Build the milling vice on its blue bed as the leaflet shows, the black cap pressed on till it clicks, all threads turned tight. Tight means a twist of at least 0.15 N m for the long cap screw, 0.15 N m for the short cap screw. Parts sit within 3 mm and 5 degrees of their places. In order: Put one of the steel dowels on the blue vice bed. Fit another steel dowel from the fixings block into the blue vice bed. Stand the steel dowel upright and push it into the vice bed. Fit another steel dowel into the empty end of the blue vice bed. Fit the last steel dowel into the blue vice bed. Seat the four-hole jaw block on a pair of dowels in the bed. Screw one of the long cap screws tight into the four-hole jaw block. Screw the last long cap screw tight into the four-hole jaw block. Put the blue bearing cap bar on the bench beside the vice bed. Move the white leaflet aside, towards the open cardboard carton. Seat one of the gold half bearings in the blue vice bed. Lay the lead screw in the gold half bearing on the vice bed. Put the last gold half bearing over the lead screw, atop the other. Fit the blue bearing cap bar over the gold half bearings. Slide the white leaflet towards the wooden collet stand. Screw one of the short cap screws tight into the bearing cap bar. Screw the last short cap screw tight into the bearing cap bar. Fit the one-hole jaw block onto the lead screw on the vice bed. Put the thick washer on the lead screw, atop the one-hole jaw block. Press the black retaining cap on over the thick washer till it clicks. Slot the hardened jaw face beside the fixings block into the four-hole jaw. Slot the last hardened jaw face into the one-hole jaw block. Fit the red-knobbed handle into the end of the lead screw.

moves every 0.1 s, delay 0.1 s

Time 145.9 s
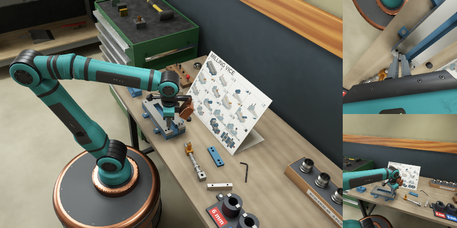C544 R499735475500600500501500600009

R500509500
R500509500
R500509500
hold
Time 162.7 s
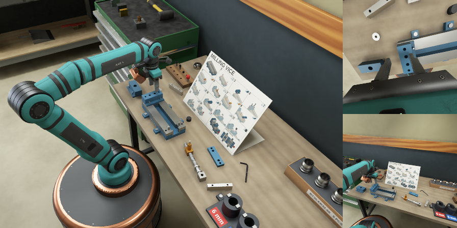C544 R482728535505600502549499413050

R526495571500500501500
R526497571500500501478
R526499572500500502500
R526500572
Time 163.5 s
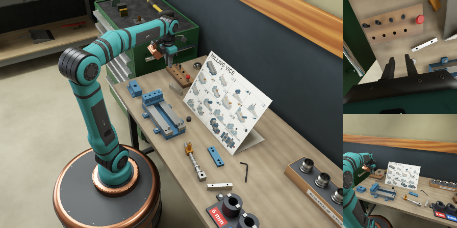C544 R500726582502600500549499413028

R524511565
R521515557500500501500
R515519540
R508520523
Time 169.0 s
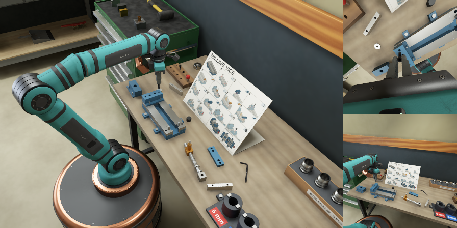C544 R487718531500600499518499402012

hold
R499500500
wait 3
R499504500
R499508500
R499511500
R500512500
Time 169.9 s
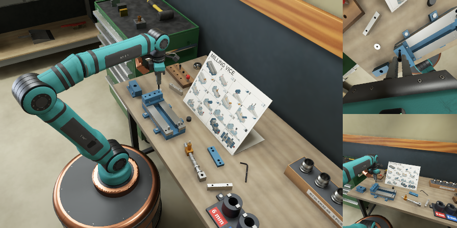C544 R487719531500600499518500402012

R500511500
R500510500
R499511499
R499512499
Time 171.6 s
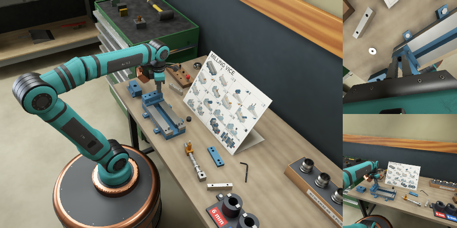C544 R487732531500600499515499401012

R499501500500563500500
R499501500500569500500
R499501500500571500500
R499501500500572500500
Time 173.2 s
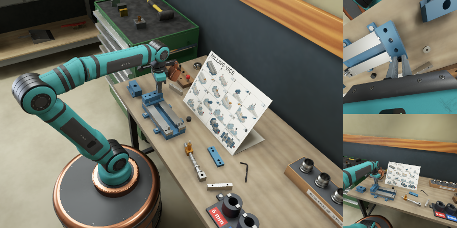C544 R487732531500600501480499598012

R499500500500572500500
R499500500500572500500
R500500500500572500500
R500500500500572500500
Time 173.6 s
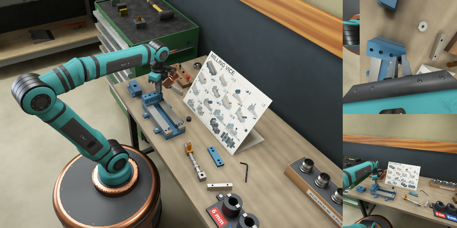C544 R487732531501600501558499581012

R500500500500571500500
R500500500500571500500
R499500500500570500500
R499500500500553500500
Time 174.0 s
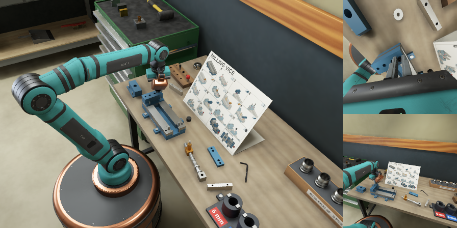C544 R487732531501600500599499512012

R499500500500531500500
hold
hold
hold
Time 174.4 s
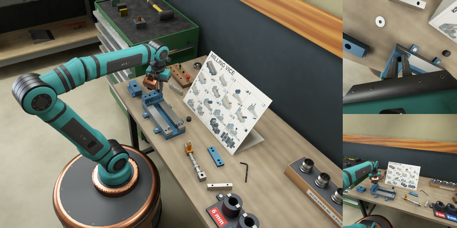C544 R487732531501600499594499466012

hold
R500499500500497500510
R500499500500490500507
R500499500501471500500
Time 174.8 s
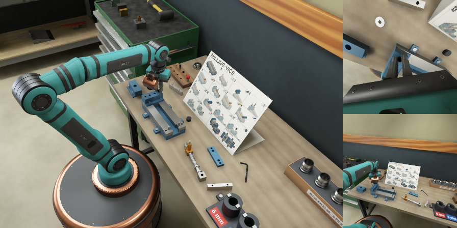C544 R487732531501600499594499466021

R499498500501451500500
R499498500500437500500
R499498500500431500500
R499498500500429500500
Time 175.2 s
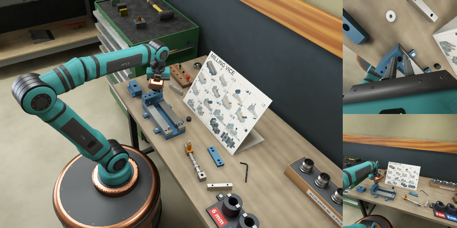C544 R487732531501600500599499511019

R499498500500429500500
R499498500500429499500
R499498500500429499500
R499498499501428500500
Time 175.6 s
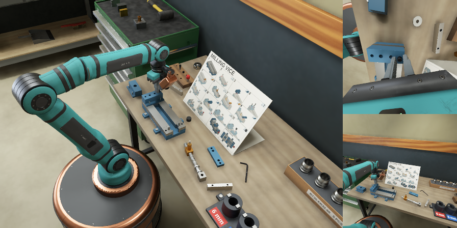C544 R487732531500600501560499580019

R499498499500428500500
R499499499500428500500
R499499500500429500500
R500500500500429500500
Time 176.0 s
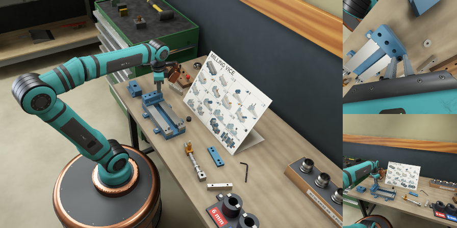C544 R486731531500600501482499598019

R500499500500429500500
R500499499500429500500
R499499499500428500500
R499499499500428500500
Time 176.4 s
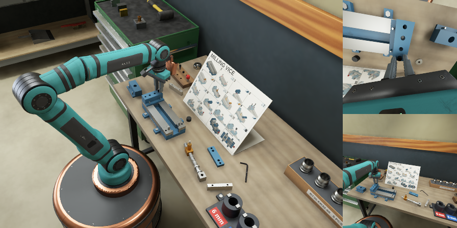C544 R487731531500600500416500554019

R499500500500428501500
R499499500500429501500
R500499500500429501500
R500499499500429500500
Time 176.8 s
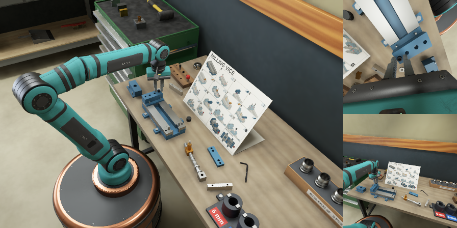C544 R486731531499600499403499475019

R500499499500429500500
R499500499500429500500
R499499500500429500500
R500499500500430500500
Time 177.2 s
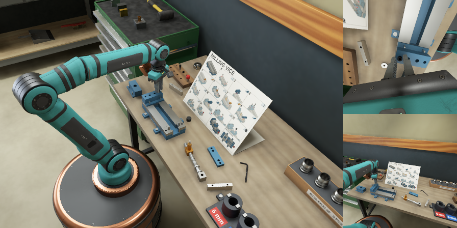C544 R487731531500600499452499412019

R500499500500447500500
R500499500500469500500
hold
hold
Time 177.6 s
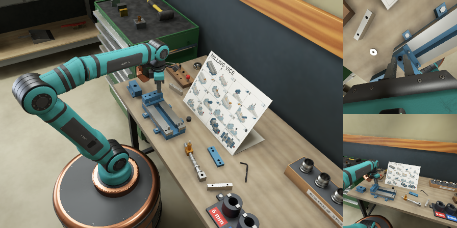C544 R487731531501600499515499401019

hold
hold
R499500499500504500482
R499500499500510500500
R499500499500529500500
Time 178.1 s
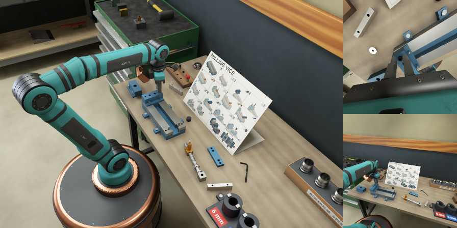C544 R487731531501600499517499402019

R499499500500548500500
R499499500500563500500
R499499500500569500500
R499499500500571500500
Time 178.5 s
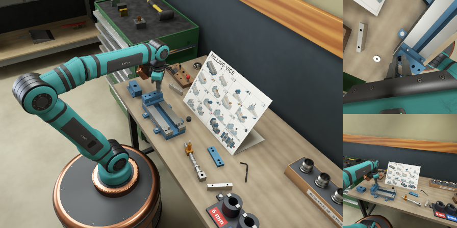C544 R487731531500600499473499404011

R499499500500571500500
R499499500500571500500
R499499500500571500500
R499499500500572500500
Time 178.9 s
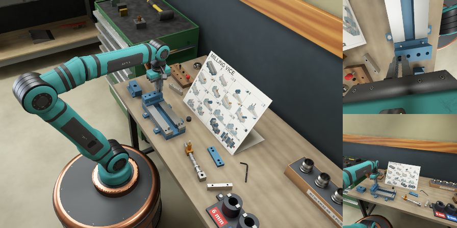C544 R487731531499600499411499454011

R499499500500572500500
R499499500500572500500
R499499500500571500500
R499499500500571500500
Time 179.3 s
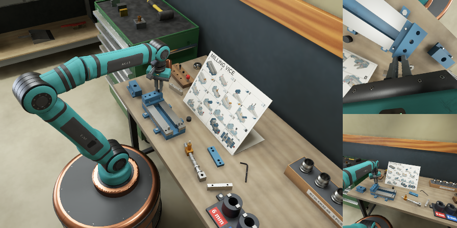C544 R487731531499600500406499534011

R499499501500571500500
R499499501500571500500
R499499500500571500500
R500499500500572500500
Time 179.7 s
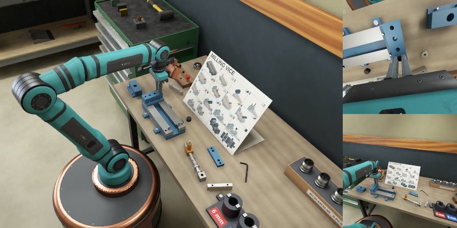C544 R487731531499600501461499592011

R500499500500572500500
R500499500500572500500
R500499500500571500500
R500499500500571500500
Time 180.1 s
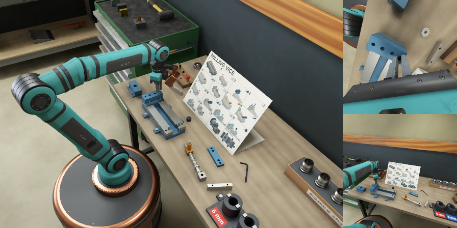C544 R487731531500600501541499591011

R500499500500571500500
R500499500500571500500
R500499500500571500500
R500499500500570500500
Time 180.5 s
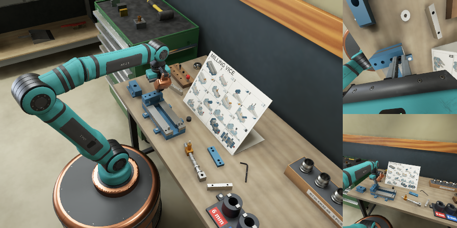C544 R487732531501600501595499532011

R500499500500553500500
R500499500500531500500
hold
hold
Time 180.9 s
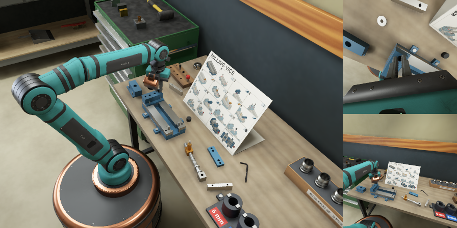C544 R487732531501600500595499469011

hold
hold
R499499500500496500510
R500499500500490500508
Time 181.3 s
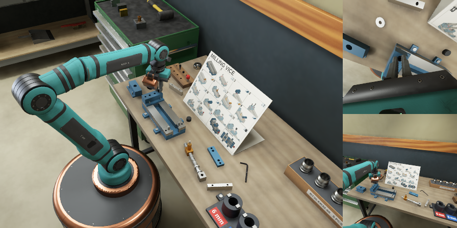C544 R487732531501600500594499465011

R500499500500471500500
R500499500500451500500
R499500500500437500500
R499500500500431500500
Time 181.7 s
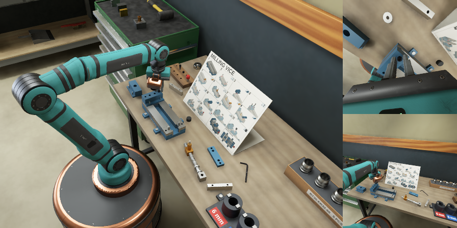C544 R487731531501600500600499501019

R499500500500429500500
R499499500500428500500
R499499500500428500500
R499499499500429499500
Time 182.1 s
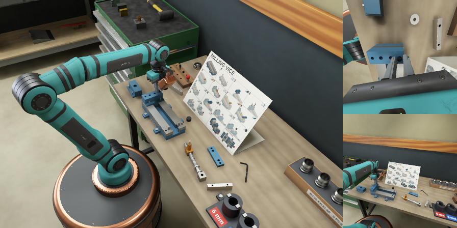C544 R487732531500600501568499573019

R499499499501429500500
R499499499501429500500
R499499500500429500500
R499499500500429499500
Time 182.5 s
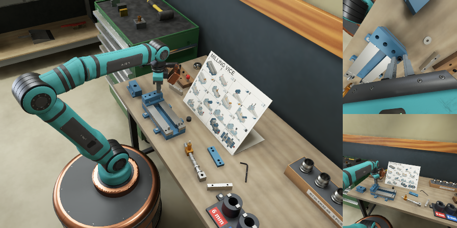C544 R487732531499600501493499600019

R499499499500428500500
R499499499500428500500
R500499499500428500500
R500499500500429500500
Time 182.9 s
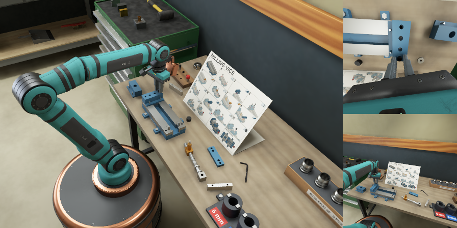C544 R486732531499600500422499562019

R500499500500429500500
R499500500500429501500
R499500499500429501500
R499499499500429501500
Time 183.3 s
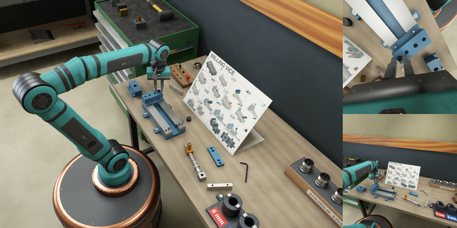C544 R486732531499600499401499485019

R500499499500428500500
R500499500500428500500
R500499500500428500500
R499499500500429500500
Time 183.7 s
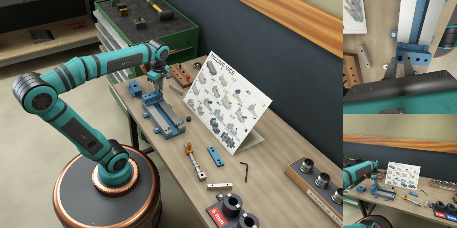C544 R487732531500600499444499417019

R499499500500430500500
R499499499500447500500
hold
R500500499500488500500
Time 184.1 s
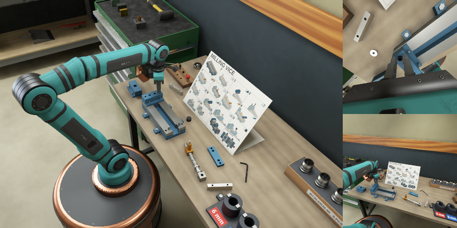C544 R486731531501600499513499401019

R500500500
hold
hold
R499499500500504500482
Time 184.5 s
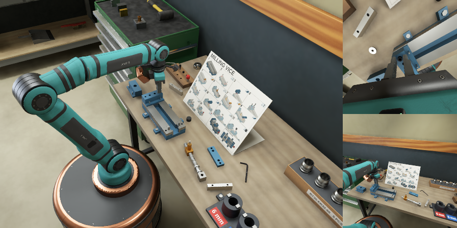C544 R487732531501600499519499402019

R499499500500510500500
R499499500500529500500
R499499500500549500500
R499499500500564500500
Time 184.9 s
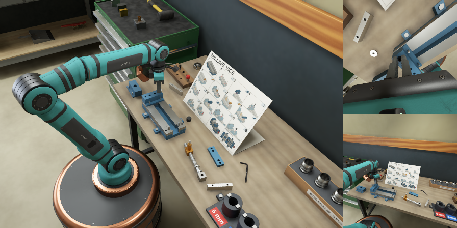C544 R487732531500600499500499400011

R499499500500570500500
R499499500500571500500
R499499500500571500500
R499499500500571500500
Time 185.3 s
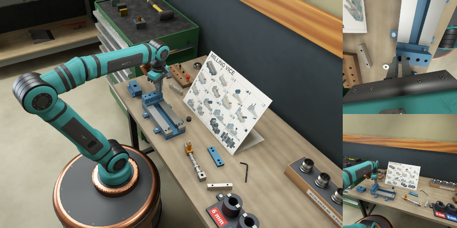C544 R487732531500600499429499429011

R499499500500571500500
R499499500500571500500
R499499500500571500500
R499499500500572500500
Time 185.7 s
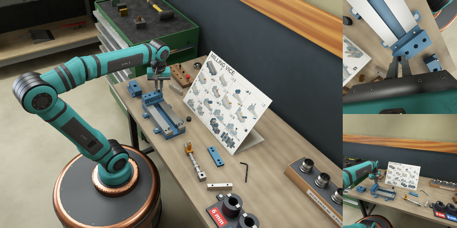C544 R487732531499600500400499503011

R499499500500572500500
R499499500500572500500
R499499500500571500500
R499499500500571500500
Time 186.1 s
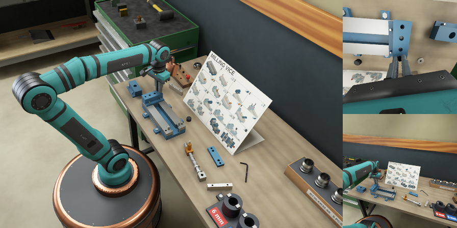C544 R487732531499600501435499576011

R499499500500571500500
R500499500500571500500
R500499500500571500500
R500499500500572500500
